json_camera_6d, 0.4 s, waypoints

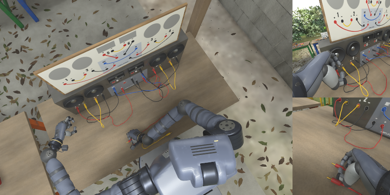R -115 308 1314, -25 58 78, -61 -72 34, 1, tips 18 33 108, 19 55 108, 7 43 69, -10 41 61, -21 39 55. L -418 157 1070, 44 -15 89, 26 96 4, 12, tips 17 -28 106, 17 -66 108, 7 -44 74, -10 -40 66, -21 -39 60. Base. Camera 1355, 0 -29 -96
{"right": {"position": [-0.115, 0.308, 1.314], "rotation": [-0.751, 0.388, -0.534, -0.610, -0.717, 0.337], "gripper": 0.001, "thumb": [0.018, 0.033, 0.108], "index": [0.019, 0.055, 0.108], "middle": [0.007, 0.043, 0.069], "ring": [-0.010, 0.041, 0.061], "little": [-0.021, 0.039, 0.055]}, "left": {"position": [-0.418, 0.157, 1.070], "rotation": [0.860, -0.217, -0.462, 0.263, 0.964, 0.035], "gripper": 0.012, "thumb": [0.017, -0.028, 0.106], "index": [0.017, -0.066, 0.108], "middle": [0.007, -0.044, 0.074], "ring": [-0.010, -0.040, 0.066], "little": [-0.021, -0.039, 0.060]}, "base": [0.000, 0.000, 0.000]}

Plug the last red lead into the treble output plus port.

{"right": {"position": [-0.110, 0.267, 1.271], "rotation": [-0.892, 0.049, -0.449, -0.289, -0.825, 0.485], "gripper": 0.000, "thumb": [0.021, 0.061, 0.087], "index": [0.024, 0.031, 0.089], "middle": [0.007, 0.044, 0.064], "ring": [-0.010, 0.041, 0.057], "little": [-0.021, 0.040, 0.052]}, "left": {"position": [-0.418, 0.157, 1.070], "rotation": [0.860, -0.217, -0.462, 0.263, 0.964, 0.035], "gripper": 0.011, "thumb": [0.017, -0.028, 0.107], "index": [0.017, -0.066, 0.108], "middle": [0.007, -0.044, 0.074], "ring": [-0.010, -0.040, 0.066], "little": [-0.021, -0.039, 0.059]}, "base": [0.000, 0.000, 0.000]}
